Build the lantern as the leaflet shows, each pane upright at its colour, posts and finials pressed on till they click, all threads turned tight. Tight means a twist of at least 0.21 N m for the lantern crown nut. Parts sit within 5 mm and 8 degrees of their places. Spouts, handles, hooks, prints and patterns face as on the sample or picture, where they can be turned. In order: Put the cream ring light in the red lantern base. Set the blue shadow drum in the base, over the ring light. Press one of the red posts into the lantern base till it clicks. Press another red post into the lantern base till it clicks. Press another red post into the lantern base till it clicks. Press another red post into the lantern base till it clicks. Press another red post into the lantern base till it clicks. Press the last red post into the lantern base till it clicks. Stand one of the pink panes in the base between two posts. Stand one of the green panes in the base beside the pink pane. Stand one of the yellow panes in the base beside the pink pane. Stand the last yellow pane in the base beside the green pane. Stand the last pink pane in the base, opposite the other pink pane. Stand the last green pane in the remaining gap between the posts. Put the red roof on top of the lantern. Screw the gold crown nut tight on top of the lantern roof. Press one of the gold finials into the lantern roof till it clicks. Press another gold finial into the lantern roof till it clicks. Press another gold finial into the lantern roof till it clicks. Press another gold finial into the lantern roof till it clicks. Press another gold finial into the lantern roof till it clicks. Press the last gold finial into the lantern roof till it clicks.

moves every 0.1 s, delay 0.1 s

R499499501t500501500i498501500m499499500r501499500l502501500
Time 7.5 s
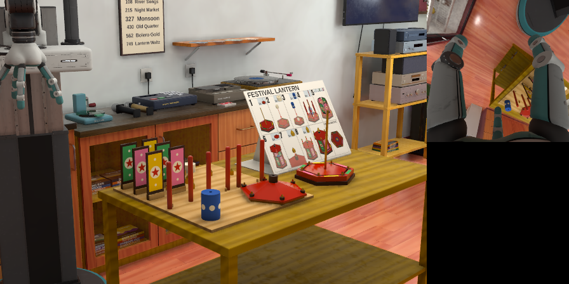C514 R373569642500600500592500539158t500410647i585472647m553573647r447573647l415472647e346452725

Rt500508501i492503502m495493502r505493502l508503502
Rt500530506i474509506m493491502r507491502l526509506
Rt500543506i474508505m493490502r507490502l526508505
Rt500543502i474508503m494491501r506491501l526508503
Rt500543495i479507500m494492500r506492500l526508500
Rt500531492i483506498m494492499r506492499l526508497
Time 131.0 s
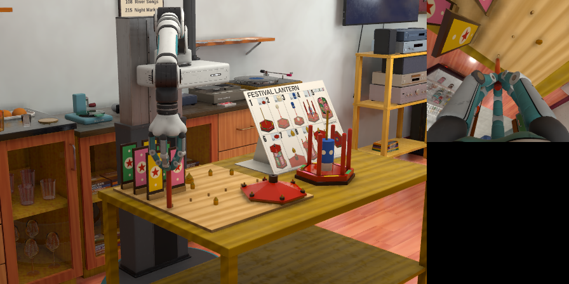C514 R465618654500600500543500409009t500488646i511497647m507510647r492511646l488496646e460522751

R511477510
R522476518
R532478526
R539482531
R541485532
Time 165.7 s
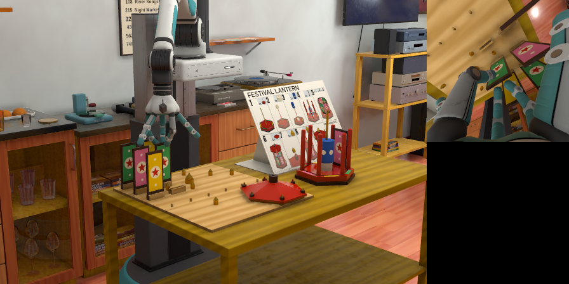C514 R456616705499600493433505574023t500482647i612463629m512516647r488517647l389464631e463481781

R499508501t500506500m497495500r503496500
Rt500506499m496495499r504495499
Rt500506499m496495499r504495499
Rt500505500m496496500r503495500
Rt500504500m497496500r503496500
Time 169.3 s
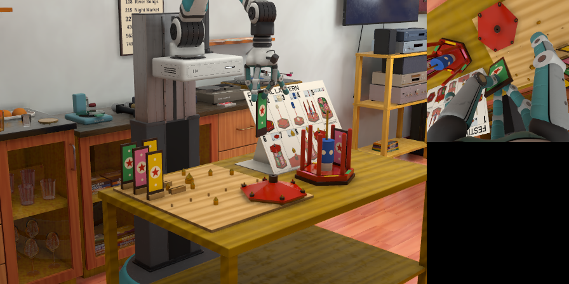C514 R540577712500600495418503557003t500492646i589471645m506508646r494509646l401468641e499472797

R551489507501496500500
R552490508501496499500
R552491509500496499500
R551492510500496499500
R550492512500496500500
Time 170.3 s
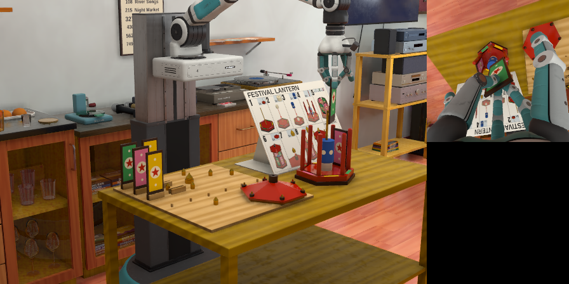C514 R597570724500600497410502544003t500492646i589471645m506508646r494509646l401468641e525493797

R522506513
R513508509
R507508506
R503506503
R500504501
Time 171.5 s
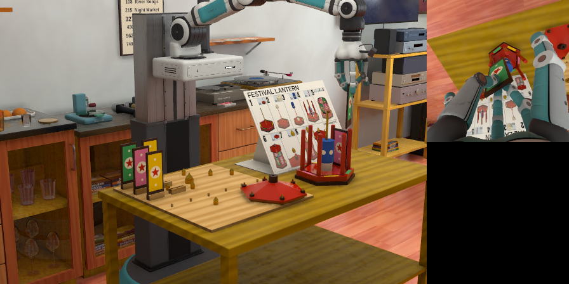C514 R607575730501600497410502543003t500492646i589471645m506508646r494509646l401468641e530498798

hold
hold
R498504500498501501500t500517488i501500499m491485489r509487490
R498511500496502501500t500528478i503499498m484477480r515479482l498499498
R499524500497501501500t500534469i502500499m481472472r519473474
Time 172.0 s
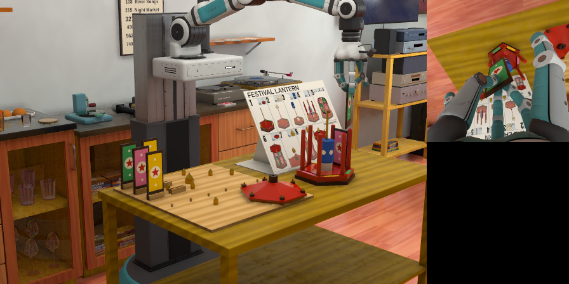C514 R607577729500600495410502544003t500493646i589471645m506508646r494509646l401468641e530497799

R498537500t500534468m481472471l499499499
R498547500i499501501
R498548500l497499498
R498543501i498500501
R498534501
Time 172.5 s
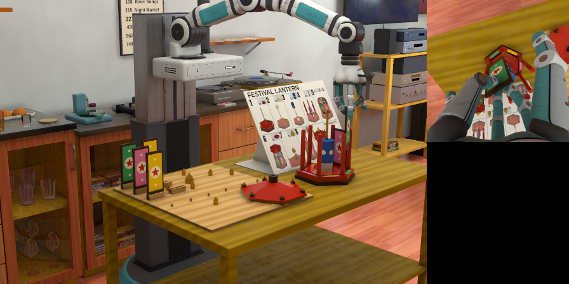C514 R607600729499600493410502545001t500493645i590471645m506508646r495508645l403468642e533506797

R498525500
R499517500
R499511500
R498506500
R498503500
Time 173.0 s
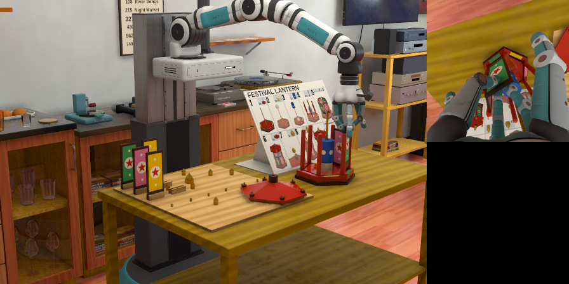C514 R607611729499600493410502545001t500493645i590471645m506508646r495508645l402468641e534511795

R498500501
hold
hold
R498501501500501499500
R498503502500502499500
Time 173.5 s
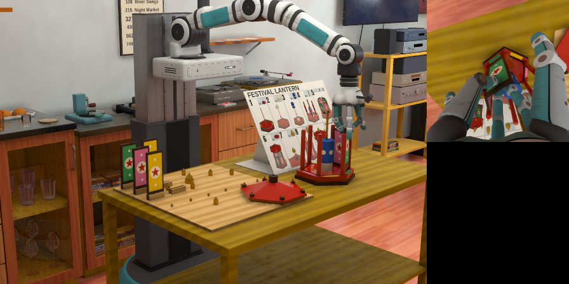C514 R607612729500600493411503545001t500493645i590471645m506508646r495508645l402468641e534511795

R498504501500502500500
R498504501
R498506500
R499507500
R499507500
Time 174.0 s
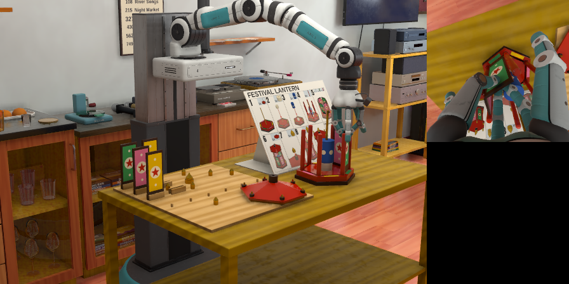C514 R607615730499600493412503547001t500493645i590471645m506508646r495508645l402468641e535513795

R498506500
R498503501
hold
hold
R498499500
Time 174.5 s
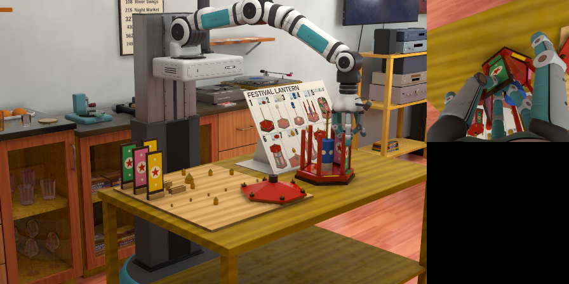C514 R607618730500600493412503547001t500493645i590471645m506508646r495508645l402468641e535514795

Rt500527479m485477480r514479482l499500499
Rt500510494m494492494r505492495
R499499500t500499500m500501500r500501500l499500500
hold
R498500501t500500499m500500499r500500499
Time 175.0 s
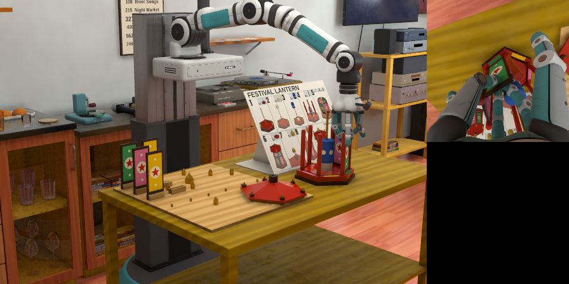C514 R607618730500600493412503547005t500491646i590471645m507509646r494510646l404469642e535515795

Rt500500499m500500499r500500499
Rt500498499m501502499r499502499l500499500
Rt500492500i508498496m503505500r496505500l495498497
Rt500486500i515495491m505508500r494508500l491497493
Rt500486501i518494488m507509501r493509501l494498495
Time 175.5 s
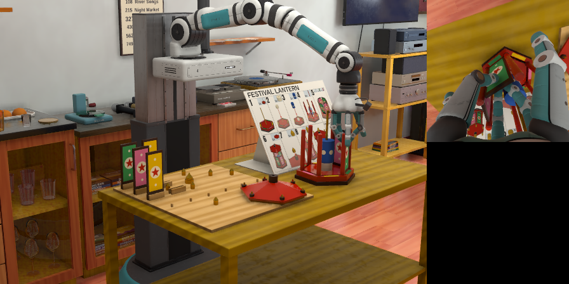C514 R607618730500600493412503547014t500486645i593470643m509512646r491513645l400467640e535515795

Rt500492501m505507501r495506501l490497492
Ri509497492l491497492
Ri506498495
Rl494498494
R499499500l496499496
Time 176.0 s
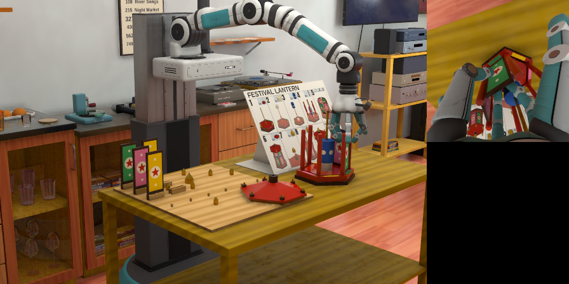C514 R607618730500600493412503547034t500475646i611464630m515520647r486520646l392464634e535515795

hold
hold
R498498500
R498496500
R498490500l496499497
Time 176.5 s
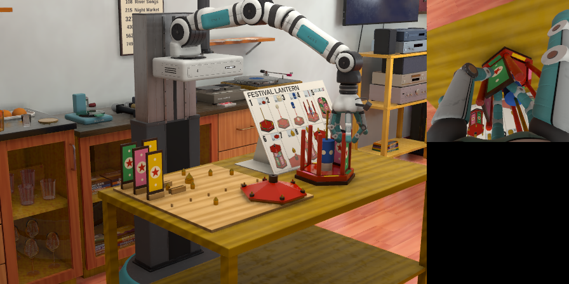C514 R607617730500600493412503547034t500475646i612463630m515521647r486520646l392465634e535514795

R498482501
R498470501
R497459499l497499497
R488453496
R478452493500501500500
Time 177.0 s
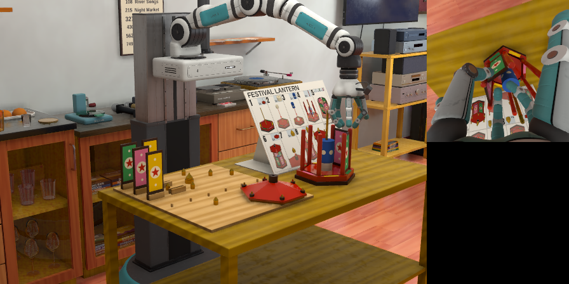C514 R605600729500600493412503547034t500475646i612463630m515521647r486520646l388463630e532503797

R467458489501503500500
R457468487501504500500
R451477486501504500500
R449482487501504500500
R447487489501503500500
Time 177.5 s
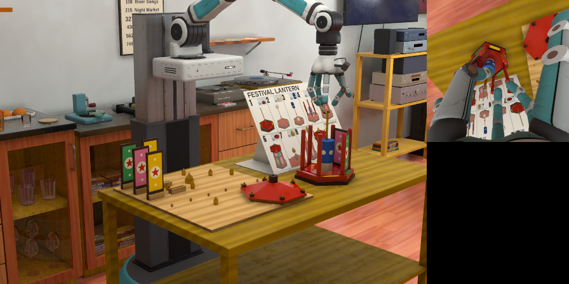C514 R582584722500600494415503552034t500475646i612463630m515521647r486520646l387463629e518485797

R445491490501503500500
R445494492501504500500
R445496494501504500500
R444498495501504500500
R444500496501504501500
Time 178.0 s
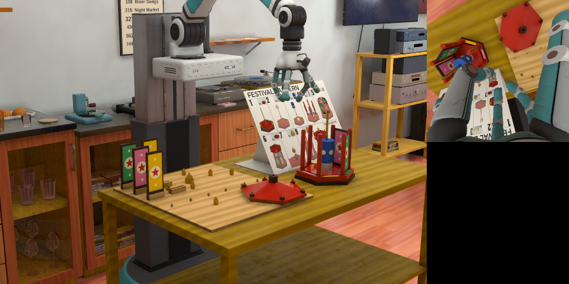C514 R552581718501600496419503558034t500475646i612463630m515521647r486520646l387463629e503473798

R444501497500504501500
R445502499500503500500
R445504500501503500500
R444505501501504500500
R445506501501504500500
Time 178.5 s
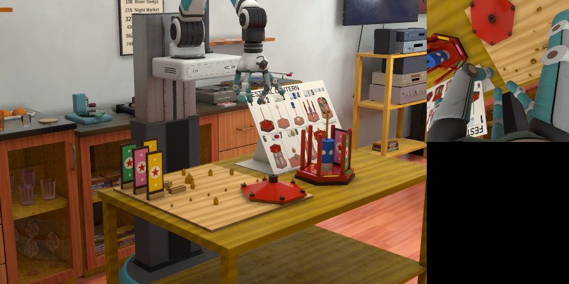C514 R522583717501600497423502564034t500475646i612463630m515521647r486520646l387463629e490466799

R445507501501503501500
R445509502501503501500
R446509502500504500500
R446509503500504500500
R446511503501503501500
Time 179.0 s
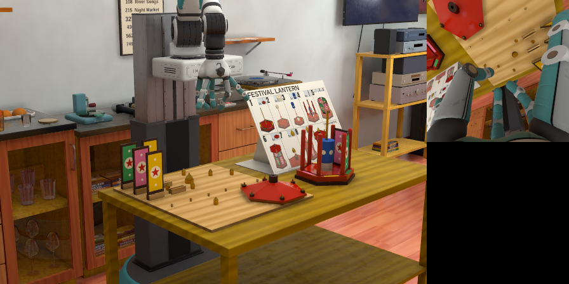C514 R491588718501600498428502569034t500475646i612463630m515521647r486520646l387463629e478464799

R447513502501503501500
R447514501500503500500
R447514501500503500500
R448516501501503501500
R452518500
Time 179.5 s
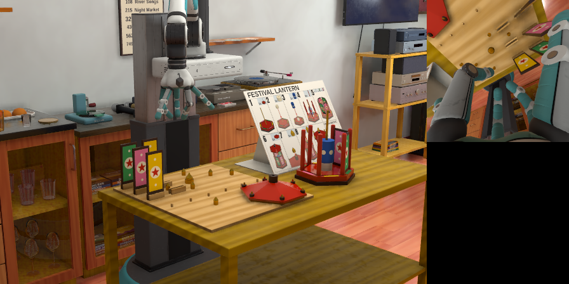C514 R462597718500600500432500573034t500475646i612463630m515521647r486520646l387463629e466467795

R457518499500502500500
R466517500
R475515501
R484513500
R491511501
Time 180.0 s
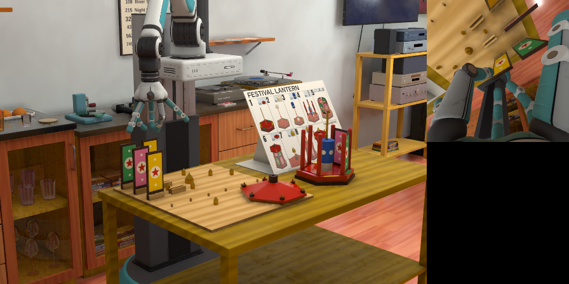C514 R445606717501600500433500574034t500475646i612463630m515521647r486520646l387463629e458473789

R496507501
R498503501
R500501501
hold
hold
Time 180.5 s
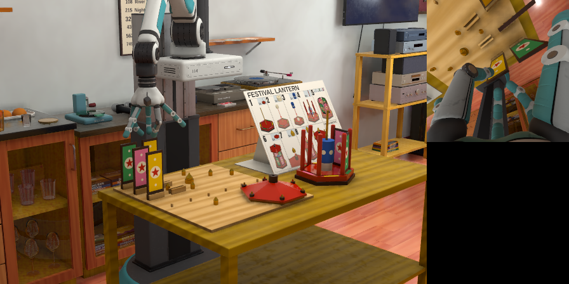C514 R444609717501600500433500574034t500475646i612463630m515521647r486520646l387463629e457474788

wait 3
R501499502
hold
R501498502
hold
hold
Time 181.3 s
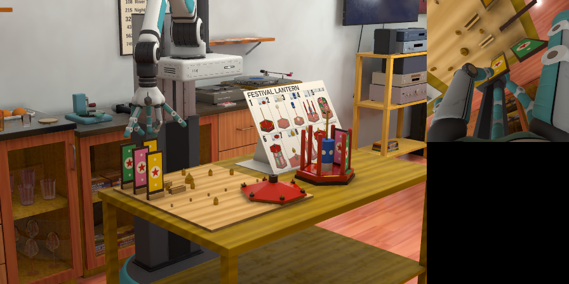C514 R444609717500600500433500574034t500475646i612463630m515521647r486520646l387463629e458474788

R500506501t500501500m499499500r500499500
R500513501t500505500m497496500r502497500
R500517501
R500517501t500505500m497495500r503496500
R500513501t500505500m497495500r503496500
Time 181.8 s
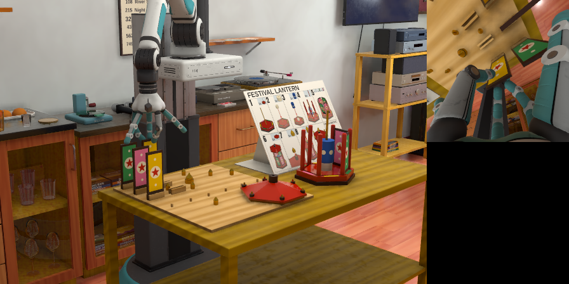C514 R444616717501600500433500574026t500480647i612463630m512517647r487517646l387463629e457478785

R500508502t500505500m497495500
Rt500505500m496495500r503496500
Rt500505500m496495499r503496500
Rt500505500m496495499r503496500
Rt500505500m496495500r503496500
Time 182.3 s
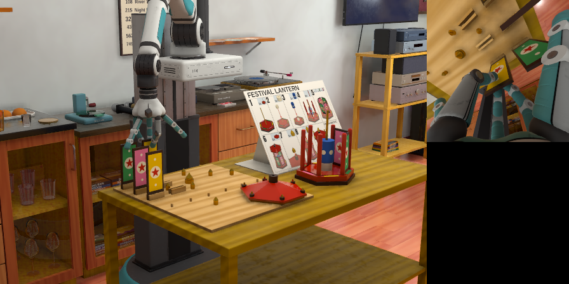C514 R444618718501600500433500574010t500488647i612463630m507510647r491512647l387463629e457479784

Rt500505500m497496500r503496500
Rt500501500m500499500r503496500
Rt500500499m500500499r504495499
Rr505494501
Rt500504498m497497498r505494500
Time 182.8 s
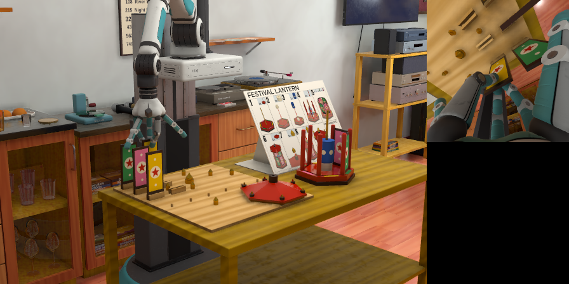C514 R444618718501600500433500574006t500488647i612463630m507509647r494508649l387463629e457479784

Rt500510495i498501502m493492495r506493494l503501503
Rt500516492i494502505m490488492r508489489l506502505
Rt500517490i494502505m490488491r509488487l506502505
Ri494502505m490488491l506502505
R500497501t500515491i494502505m491487491l506502505
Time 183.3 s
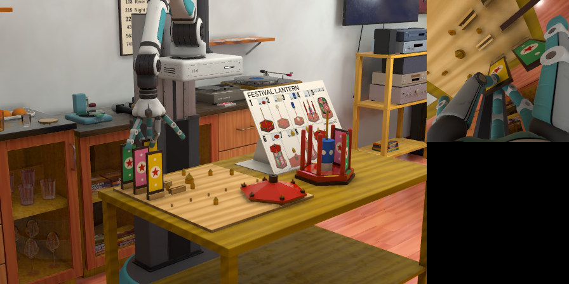C514 R444618718500600500433500574003t500491647i607465635m506507647r494507647l393465634e457479784

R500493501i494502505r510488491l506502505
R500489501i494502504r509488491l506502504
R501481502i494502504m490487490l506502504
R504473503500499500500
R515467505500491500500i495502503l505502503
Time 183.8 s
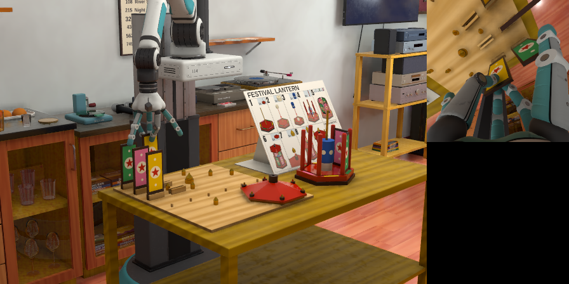C514 R445610718500600500433500574003t500491647i598468641m506507647r494508647l402468641e458475788

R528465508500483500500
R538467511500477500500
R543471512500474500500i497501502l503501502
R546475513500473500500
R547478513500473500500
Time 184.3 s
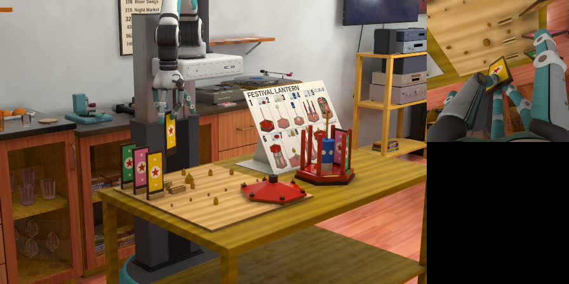C514 R466594723500600500408500539002t500491647i593470644m505507647r494507647l407470644e468464800

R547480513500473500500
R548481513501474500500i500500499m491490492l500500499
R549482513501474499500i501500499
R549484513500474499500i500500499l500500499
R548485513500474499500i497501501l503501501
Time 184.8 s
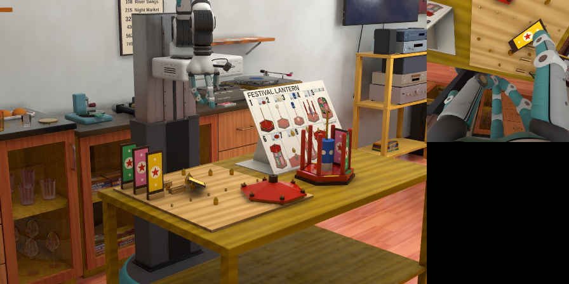C514 R493584730500600500401500488000t500495645i593470644m505505646r494505646l408470644e478458809

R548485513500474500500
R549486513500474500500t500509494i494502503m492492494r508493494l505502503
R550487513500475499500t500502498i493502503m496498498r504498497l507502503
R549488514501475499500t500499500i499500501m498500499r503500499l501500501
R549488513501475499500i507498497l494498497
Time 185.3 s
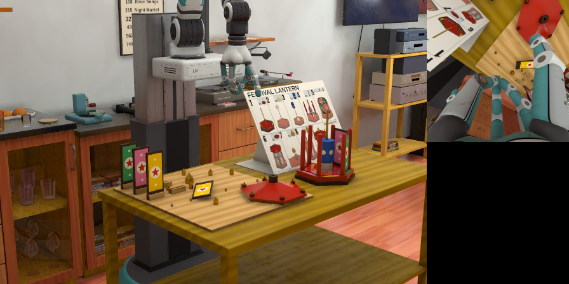C514 R521577737499600500418499442000t500493645i586472647m506505646r493505646l414472647e486457814

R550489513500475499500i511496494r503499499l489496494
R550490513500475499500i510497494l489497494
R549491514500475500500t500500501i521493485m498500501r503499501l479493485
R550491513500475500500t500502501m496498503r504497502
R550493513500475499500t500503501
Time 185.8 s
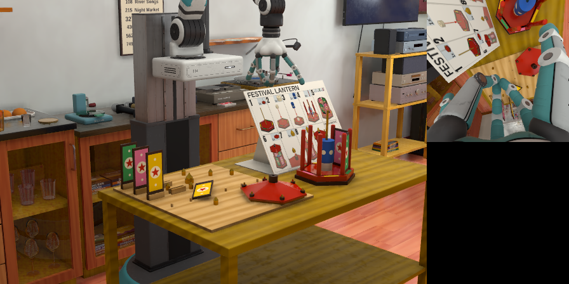C514 R549572744499600500455499411001t500493647i609465633m506506649r493506649l392465633e496459815

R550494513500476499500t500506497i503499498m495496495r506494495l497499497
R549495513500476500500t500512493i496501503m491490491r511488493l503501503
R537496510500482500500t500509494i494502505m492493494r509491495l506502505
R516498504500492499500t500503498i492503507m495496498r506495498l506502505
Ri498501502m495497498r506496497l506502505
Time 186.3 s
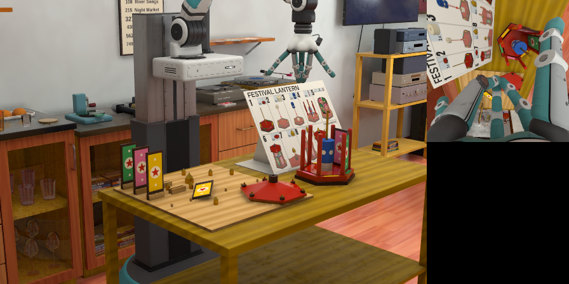C514 R571570749499600499489499401000t500494646i604466637m506505649r494504650l393465634e506463815

Ri501500499l505502504
R497498499t500502499i503499498m496498499r504498498
R496496497500501500500t500488501i504499497m505510501r496510501l498499498
R491495494500504500500t500473501m515523500r484526500l492497494
R484499489500509500500t500466500i508497493m522533499r479532496l490497492
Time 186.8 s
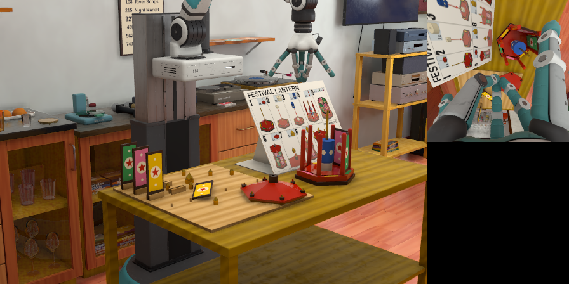C514 R569569748500600499486499401016t500482648i606466636m510512650r490512651l395466635e505463815

R478504485500514500500t500472499i507497494m517525497
R473509481500517500500i504499496m510515497l497499497
R470512478500518500500i503499497r496507499l497499497
R469515476500518500500r499502500
R468516476500518500500
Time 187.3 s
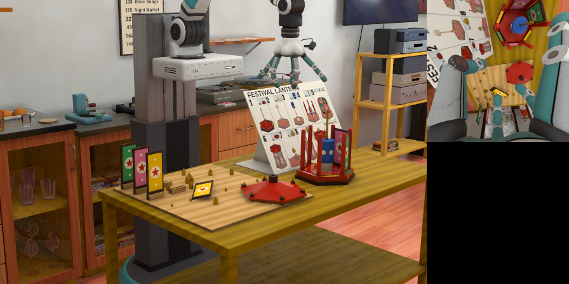C514 R555574737499600500457500410075t500454647i612464630m527537647r473537647l389464631e501464809

R467518476500518500500l498499498
R466519476499518500500
R466521475499518500500
R466522475499518500500
R466523475500518500500
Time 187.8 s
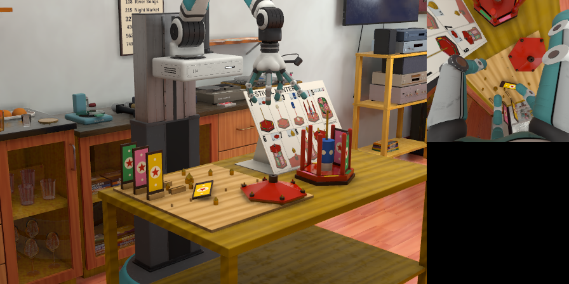C514 R537586723500600500428500430076t500454647i612463629m527538647r473537647l387463629e497469800

R465523474500518500500
R464525474499517500500
R465526474499517500500
R465527475500518500500
R465528474500518500500
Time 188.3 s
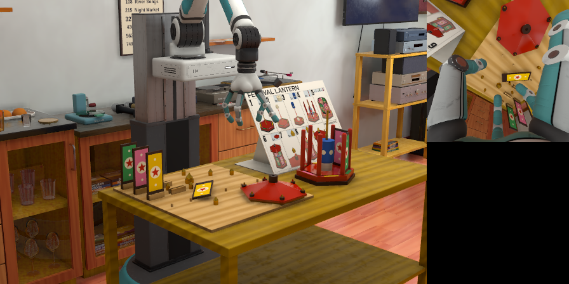C514 R518600708500600501409500459076t500454647i612463629m527538647r473537647l387463629e491479787

R466529474499517500500
R467530475499517500500
R467531476499516500500
R468532477499515500500
R469533478499515500500
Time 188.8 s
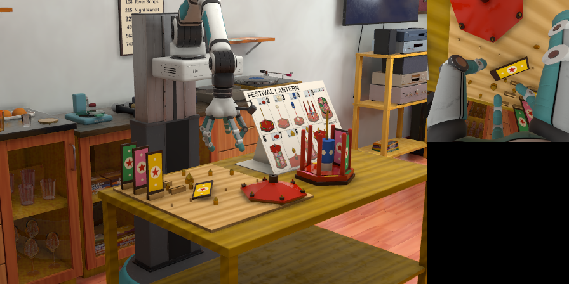C514 R500618694500600500401500490076t500454647i612463629m527538647r473537647l387463629e484494774

R471534479499513500500
R475533482500509500500
R481530486500505500500
R487525491
R491520495
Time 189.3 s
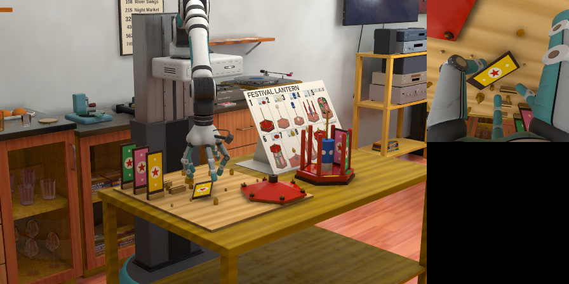C514 R488636684500600501400500505076t500454647i612463629m527538647r473537647l387463629e479512766

R495515498
R498510499
R499505500
R500503501
hold
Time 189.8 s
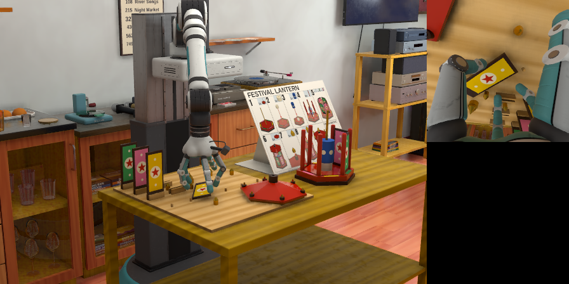C514 R486642683500600501400500505076t500454647i612463629m527538647r473537647l387463629e478518764

hold
hold
R501503502
R502508503
R501511503
R500511502
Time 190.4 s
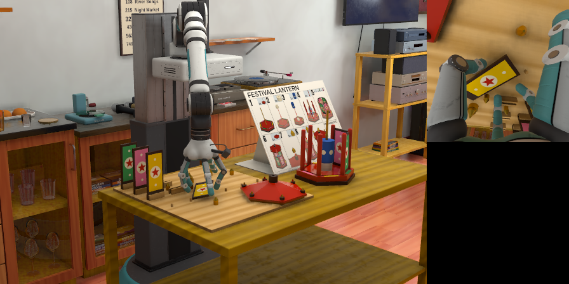C514 R487645684500600500400500505076t500454647i612463629m527538647r473537647l387463629e479520764

R500508501
R501505501
R503502501
R506500501
R507498501
